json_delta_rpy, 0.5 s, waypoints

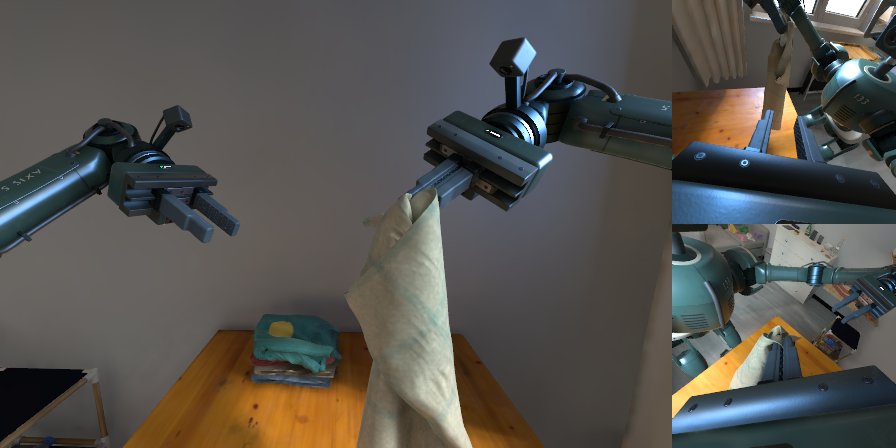R 393 -77 1234, -34 80 -49, 64 58 50, 2. L 452 143 1201, -38 -79 -47, -90 43 1, 30. Base. Head 0 10. Camera 122 0 1264, 98 0 -18, 0 -100 0

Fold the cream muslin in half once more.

{"right": {"position": {"x": 0.0, "y": 0.0, "z": 0.1}}, "base": {"forward": -0.1, "left": 0.2, "turn_left": 0.0}}
